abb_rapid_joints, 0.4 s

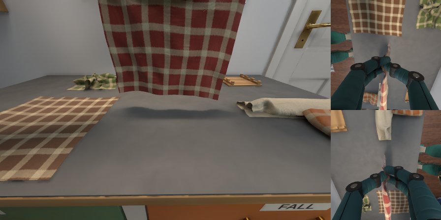R joints 123 63 -66 103 111 -103 -109, 459 -132 435, 0 0 -100, -100 0 0, 0, tips 0 -5 142, 12 5 144, -12 7 145. L joints 123 58 -66 101 -70 103 75, 460 103 436, 1 0 -100, 100 1 1, 0, tips 0 3 142, 12 1 142, -12 -7 145. Torso joints 405. Base. Head 0 30. Camera 189 0 336, 87 0 -50, 0 -100 0
T_ROB_R: MoveAbsJ [122.6,63.4,-66.4,103.5,110.8,-102.6,-108.9], vmax, fine, tool0;
T_ROB_R: g_MoveTo 0.0;
T_ROB_R: Set_thumb [0.0,-5.2,141.8];
T_ROB_R: Set_index [11.5,5.0,144.1];
T_ROB_R: Set_middle [-11.5,7.3,144.6];
T_ROB_L: MoveAbsJ [123.4,58.3,-66.0,101.4,-70.1,103.2,74.8], vmax, fine, tool0;
T_ROB_L: g_MoveTo 0.0;
T_ROB_L: Set_thumb [0.0,3.0,142.0];
T_ROB_L: Set_index [11.5,1.1,141.9];
T_ROB_L: Set_middle [-11.5,-7.4,145.4];
Set_torso [405.3];
Set_base [0.0,0.0,0.0];
Set_head [0.0,30.0];

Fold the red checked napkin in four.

T_ROB_R: MoveAbsJ [123.0,65.8,-64.2,110.7,114.1,-102.5,-103.2], vmax, fine, tool0;
T_ROB_R: Set_thumb [0.0,11.0,132.6];
T_ROB_R: Set_index [11.5,-7.2,137.6];
T_ROB_R: Set_middle [-11.5,-7.6,137.5];
T_ROB_L: MoveAbsJ [123.9,60.5,-64.3,108.5,-66.8,102.7,80.5], vmax, fine, tool0;
T_ROB_L: Set_thumb [0.0,-12.1,132.6];
T_ROB_L: Set_index [11.5,9.1,137.6];
T_ROB_L: Set_middle [-11.5,9.8,137.1];
Set_base [0.0,-0.2,0.0];
